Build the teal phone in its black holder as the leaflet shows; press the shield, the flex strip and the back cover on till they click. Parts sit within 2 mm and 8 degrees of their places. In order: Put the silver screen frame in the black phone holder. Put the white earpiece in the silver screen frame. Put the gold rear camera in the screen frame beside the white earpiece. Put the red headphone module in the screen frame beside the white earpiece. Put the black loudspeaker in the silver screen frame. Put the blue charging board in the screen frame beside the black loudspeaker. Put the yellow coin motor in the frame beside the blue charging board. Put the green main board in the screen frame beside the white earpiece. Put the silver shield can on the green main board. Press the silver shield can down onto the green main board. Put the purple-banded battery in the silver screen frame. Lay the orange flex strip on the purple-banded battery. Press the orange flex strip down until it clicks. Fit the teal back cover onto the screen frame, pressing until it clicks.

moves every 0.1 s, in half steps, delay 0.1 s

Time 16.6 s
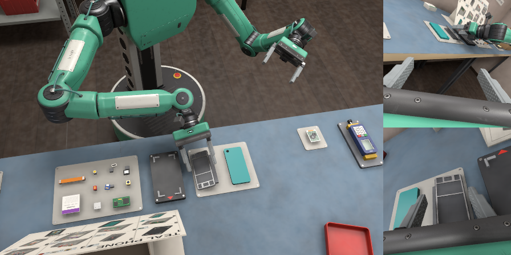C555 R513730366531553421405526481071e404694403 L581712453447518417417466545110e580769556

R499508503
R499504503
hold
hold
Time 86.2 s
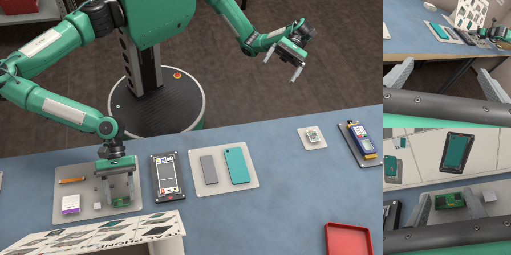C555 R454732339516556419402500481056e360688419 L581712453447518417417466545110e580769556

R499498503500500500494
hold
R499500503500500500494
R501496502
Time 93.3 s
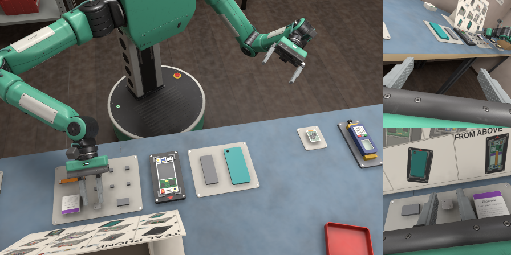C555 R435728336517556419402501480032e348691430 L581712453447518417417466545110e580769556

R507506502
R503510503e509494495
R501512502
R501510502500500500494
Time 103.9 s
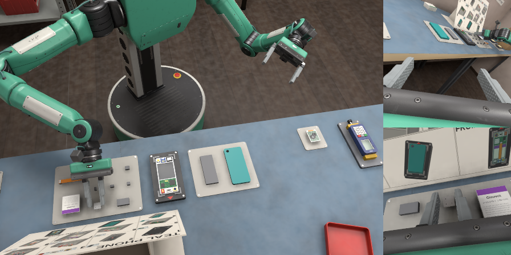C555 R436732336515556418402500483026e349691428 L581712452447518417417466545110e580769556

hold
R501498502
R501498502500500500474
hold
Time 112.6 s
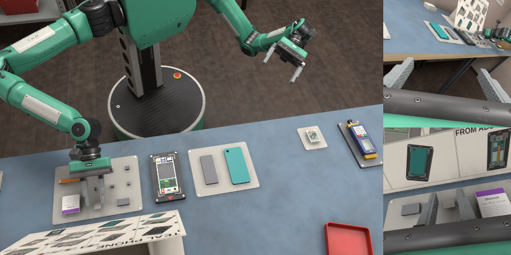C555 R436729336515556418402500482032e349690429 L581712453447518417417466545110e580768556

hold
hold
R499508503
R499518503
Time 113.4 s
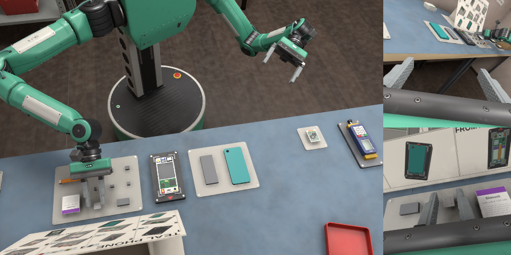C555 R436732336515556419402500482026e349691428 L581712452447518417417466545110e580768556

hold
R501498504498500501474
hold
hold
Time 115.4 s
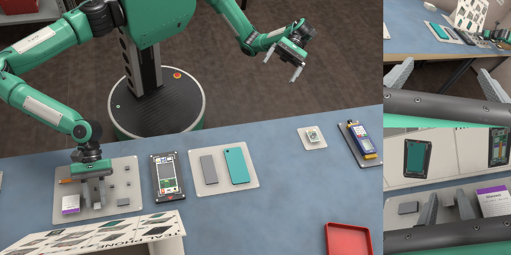C555 R436733336515556418402500482032e349691428 L581712453447518417417466545110e580768556

R499472504
R501474504
hold
R501494502
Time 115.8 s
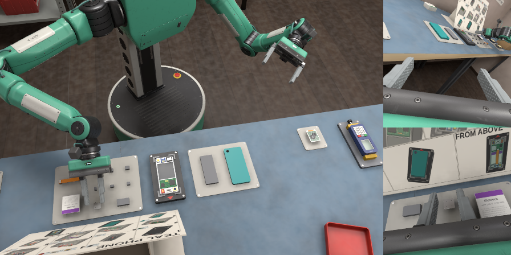C555 R436728336515556418402500482032e349690429 L581712453447518417417466545110e580768556

hold
hold
R501508502
R501518502
R501520502e506496498
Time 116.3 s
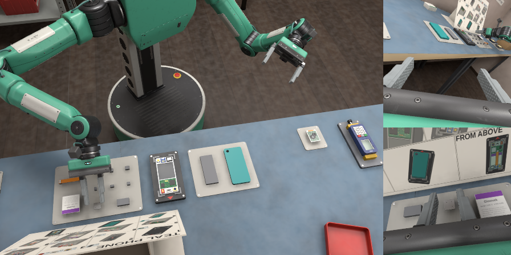C555 R436728336515556418402500482032e349690429 L581712453447518417417466545110e580768556

R499514503500500500494e504494499
R501506502
hold
R501500504
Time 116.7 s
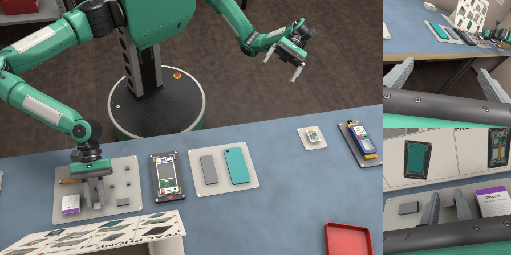C555 R436732336515556418402500482026e349690428 L581712453447518417417466545110e580769556

hold
R499498503500500500474
hold
hold
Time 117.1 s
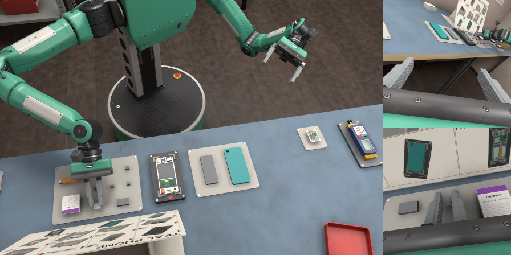C555 R436733336515556418402500482005e349690428 L581712453447518417417466545110e580769556

hold
hold
R501498502
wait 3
R501496504500500500532
hold
hold
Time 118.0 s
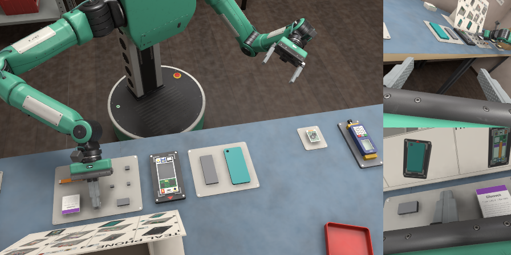C555 R436733336515556418402500482001e349690428 L581712453447518417417466545110e580769556

hold
hold
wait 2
R499486503
R499478503
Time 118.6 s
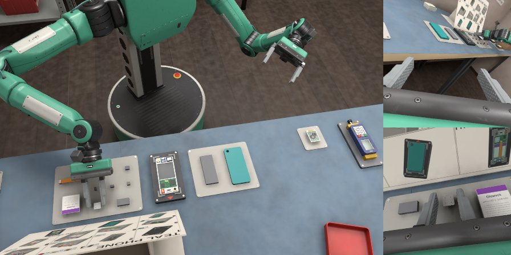C555 R436733336515556418402500482032e349690428 L581712453447518417417466545110e580769556

R499472503
R501474502
hold
R501492502
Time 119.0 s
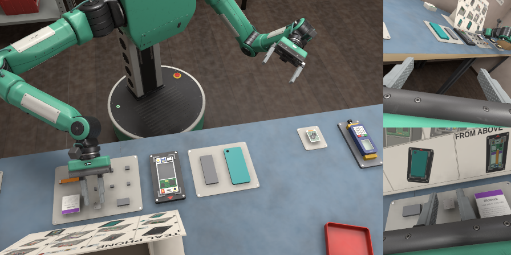C555 R436728336515556418402500482032e349690429 L581712453447518417417466545110e580769556

hold
hold
hold
R501510504
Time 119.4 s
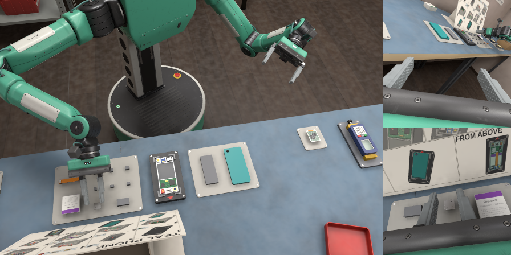C555 R436727336515556418402500482032e349689429 L581712453447518417417466545110e580769556

R501520504500498500500
R501520502
R499514503499500498494
R501508502
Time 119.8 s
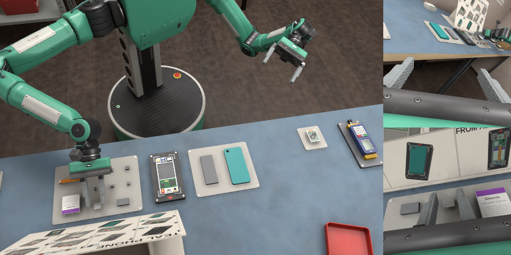C555 R436731336515556419402500482032e349690429 L581712453447518417417466545110e580769556

R501504502
hold
hold
R501496502500500500474
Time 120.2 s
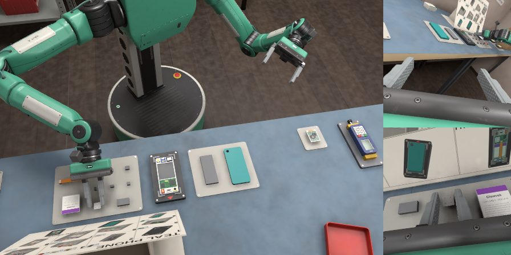C555 R436733336515556418402501482026e349690429 L581712453447518417417466545110e580769556

hold
hold
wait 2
R499498504
hold
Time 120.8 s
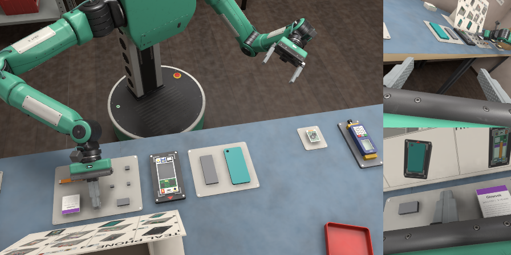C555 R436732336516556418402501482000e349690429 L581712453447518417417466545110e580769556

R501500502
R501498502
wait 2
R501496502500500500532
hold
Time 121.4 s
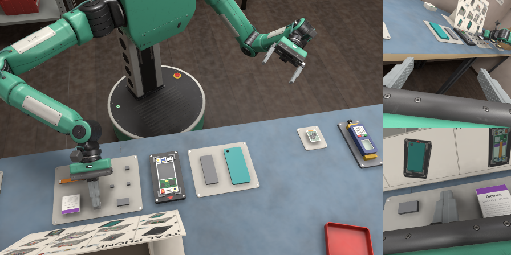C555 R436733336516556418402501482000e349690429 L581712453447518417417466545110e580769556

hold
hold
hold
hold
R499486503
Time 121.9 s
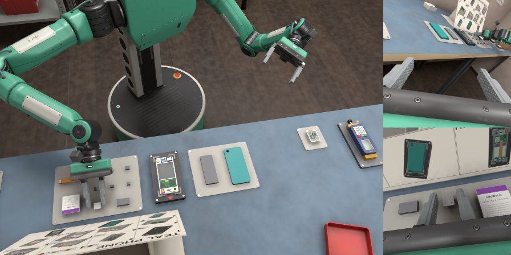C555 R436733336515556418402501482032e349690429 L581712453447518417417466545110e580769556

R499476503
R499472504
R501476504
R501484502
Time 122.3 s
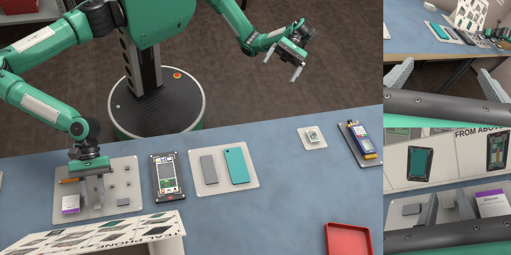C555 R436729336515556419402501482032e348690429 L581712453447518417417466545110e580769556

R501492502
R501496502
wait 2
R501510502
R503522501
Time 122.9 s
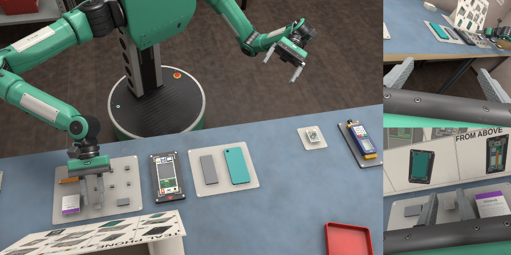C555 R436727336515556418402501482032e348690429 L581712453447518417417466545110e580769556

R502524499
R501516502498500501494
R499508503
hold
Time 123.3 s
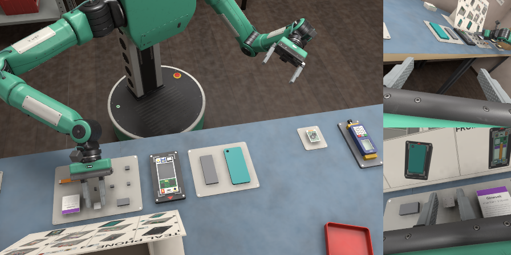C555 R436732336515556418402501482031e349690429 L581712452447518417417466545110e580769556

R501498502
R501498502500500500474
hold
hold
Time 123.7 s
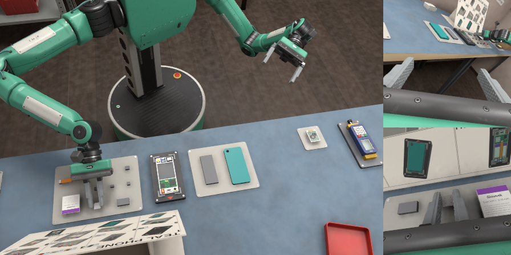C555 R436733336515555418402500482019e349691428 L581712453447518417417466545110e580769556

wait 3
R499500503
hold
hold
R501488504
R504476505
R518460509
R534454514
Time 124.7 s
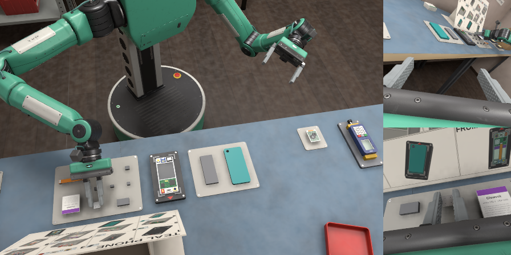C555 R436731336515555418402501482019e349690429 L581712452447518417417466545110e580769556

R557466521e535478472
R578482527
R585490529
R588496530
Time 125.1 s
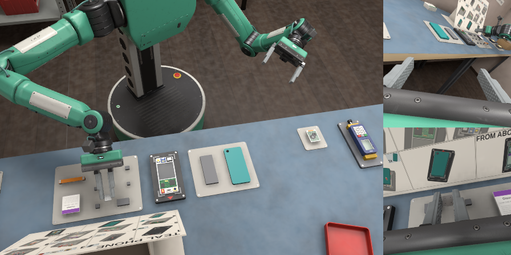C555 R448724340515555418402500482019e355687423 L581712453447518417417466545110e580769556

R586498531
R588496530e571480460
R586498531
R586496531
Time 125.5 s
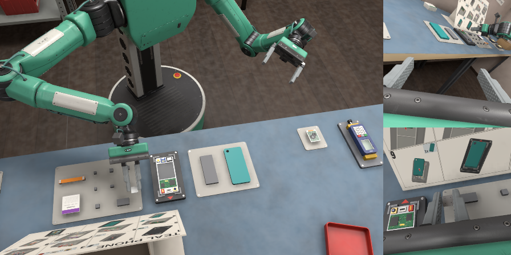C555 R466725346515555418402500482019e369684415 L581712452447518417417466545110e580769556

R586498531
R583500529
R565506525e562494477
R544512517e546498485
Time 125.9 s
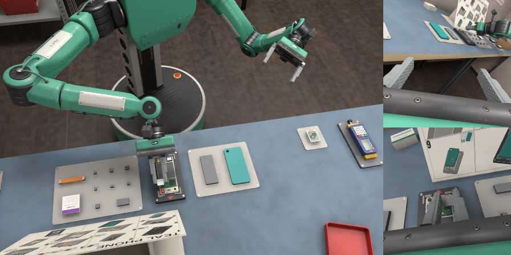C555 R484725351515555418402500482019e385681408 L581712453447518417417466545110e580769556

R522514510e525500492
R510514505
R503508503
R501504502
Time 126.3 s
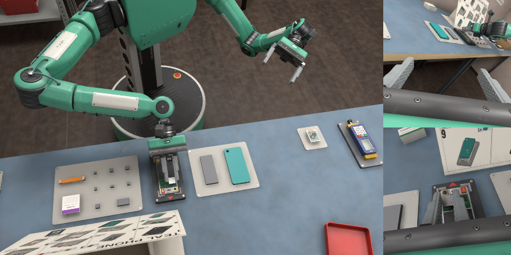C555 R490728354515555418402500482019e391681406 L581712453447518417417466545110e580769556

hold
hold
R499498503
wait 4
R498498501
hold
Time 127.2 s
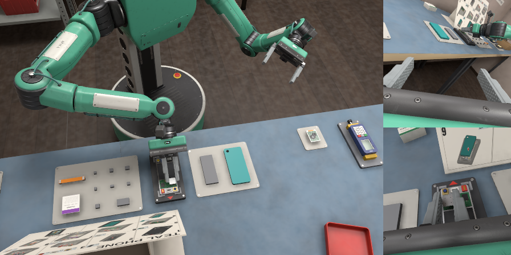C555 R491729354515555418402500482019e391682406 L581712453447518417417466545110e580769556

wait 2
R499500503
R499502503
R500502500
R500504500
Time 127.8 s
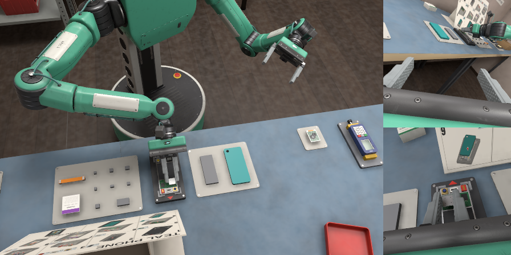C555 R490729354515555418402500482019e391682406 L581712453447518417417466545110e580769556

R501504502
R499506503
R499512503
R499520503
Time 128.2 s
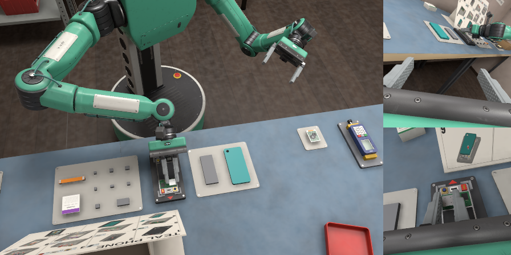C555 R490730353515555418402500482019e391682406 L581712453447518417417466545110e580769556

hold
hold
hold
R498518501
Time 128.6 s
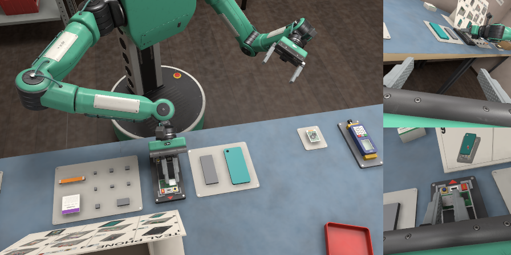C555 R490730354515554417402500482019e391683406 L581712453447518417417466545110e580768556

hold
hold
R498510501
R498502501504500501510
R498500501504500501507
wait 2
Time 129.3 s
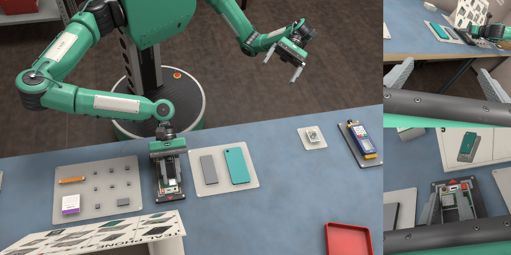C555 R490731353515555418402500482026e391683406 L581712452447518417417466545110e580769556

hold
hold
R499488503
R499482503500500500481
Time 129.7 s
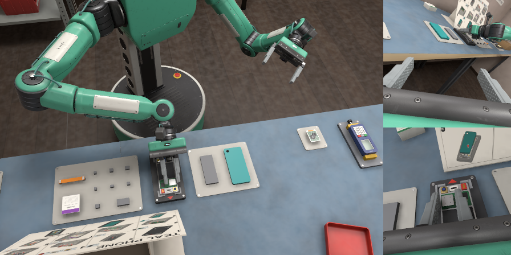C555 R490731353515556418402500482026e391683406 L581712453447518417417466545110e580769556

R501486502
R501494502
hold
hold
R499502503
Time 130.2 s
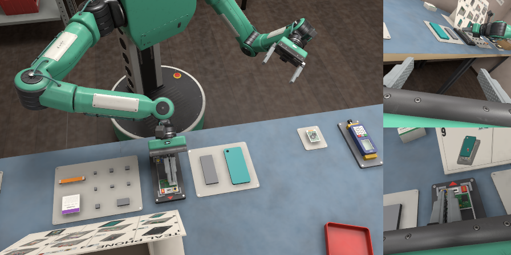C555 R490728353515556418402500482004e391682406 L581712453447518417417466545110e580769556

R499506503
R499508503
R501510502
R501514502498500501500
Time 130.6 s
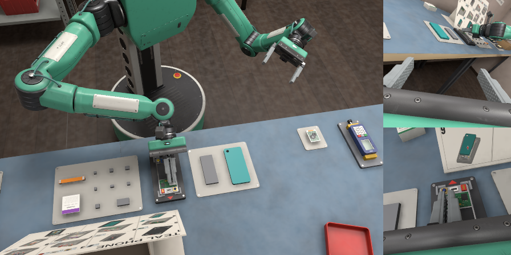C555 R490730354515556418402500482004e391683406 L581712453447518417417466545110e580769556

R499518503e506502498
R498520501
hold
hold
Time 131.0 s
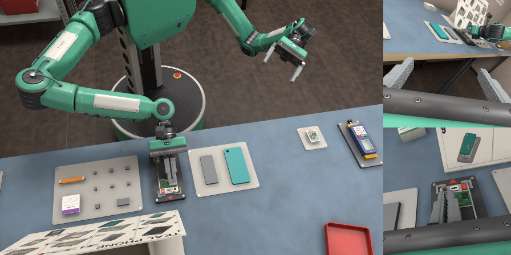C555 R491730354515554417402500482004e391683406 L581712453447518417417466545110e580769556

hold
hold
R496510501
R496500501
R497492499
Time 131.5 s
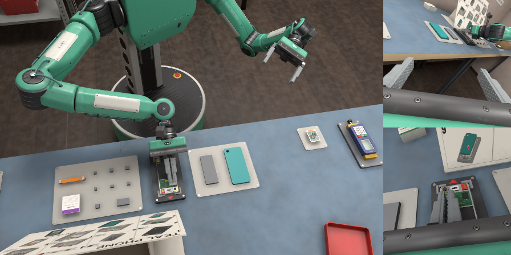C555 R491730354515554417402500482004e391683406 L581712453447518417417466545110e580769556

R498488501
R499488503
hold
hold
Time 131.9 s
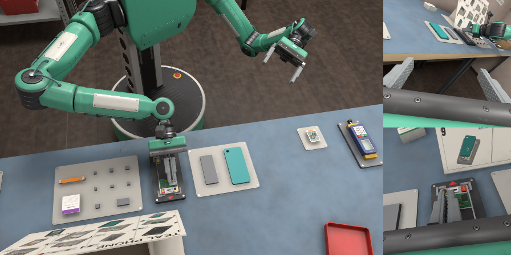C555 R490729354515555418402500482004e391682406 L581712453447518417417466545110e580769556

hold
R494488500
R485480499500500500540
R465478495500500500540
R444484491500500500540
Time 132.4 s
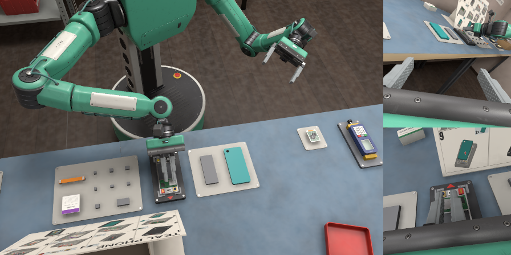C555 R488726353515555418402500482022e389681406 L581712453447518417417466545110e580769556

R425492485500500500529e436502523
R411496479e426504531
R405498479
R403498479
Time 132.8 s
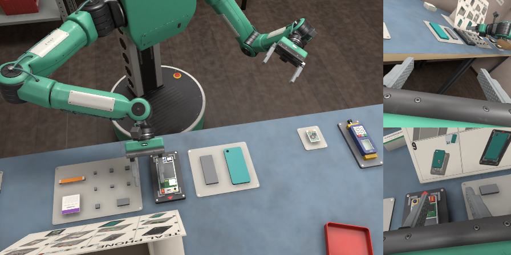C555 R472725349515555418402500482062e376682411 L581712453447518417417466545110e580769556

R405498481
R405498481
R405498479500500500500
R405498479
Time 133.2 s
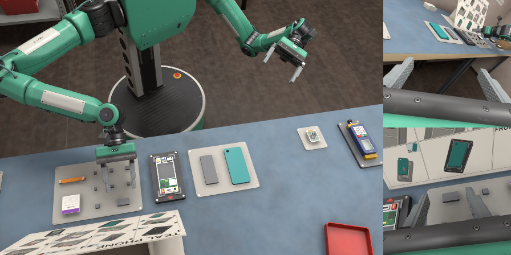C555 R452725345515555418402500482062e359686421 L581712453447518417417466545110e580769556

R405498481
R405498481
R405498481500500500500
R410500481
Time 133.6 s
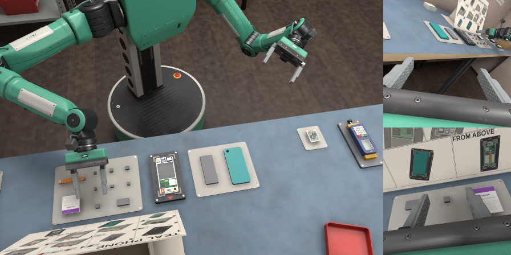C555 R432725340515555418402500482062e345691432 L581712453447518417417466545110e580769556

R428502486
R451504491
R473508496
R487510498500500500500
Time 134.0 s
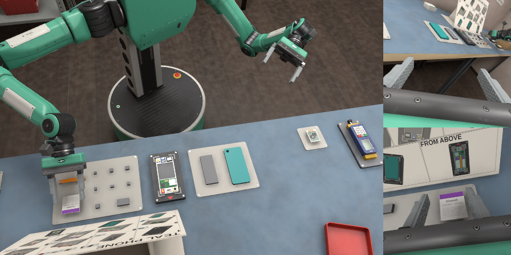C555 R418726337516555418402500481062e338694440 L581712453447518417417466545110e580769556

hold
hold
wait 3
R503496503
hold
